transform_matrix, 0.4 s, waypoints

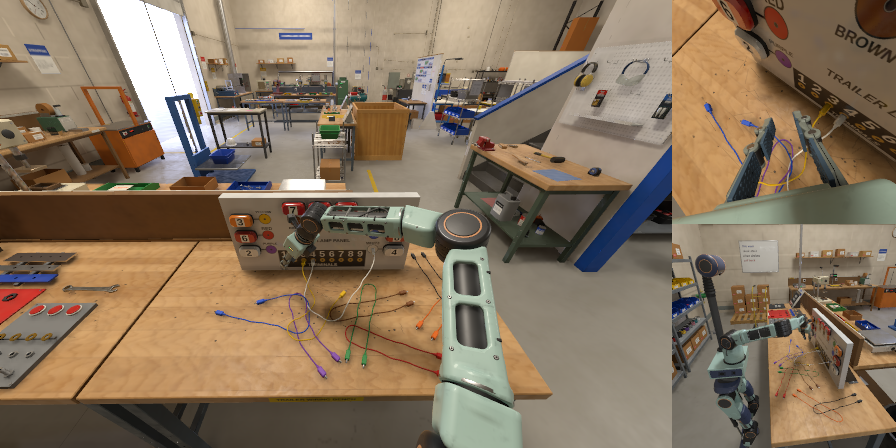R 614 306 155, 31 41 -86, 81 -59 1, 34. Base. Head 0 34. Camera 8 135 727, 83 0 -56, 0 -100 0
matrix: 0.504 0.807 0.309 0.614 0.694 -0.591 0.411 0.306 0.514 0.007 -0.858 0.155; gripper: 0.034
base: 0.000 0.000 0.000
head: 0.000 0.595

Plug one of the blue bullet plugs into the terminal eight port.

matrix: 0.044 0.999 0.025 0.585 0.876 -0.050 0.480 0.350 0.481 0.001 -0.877 0.132
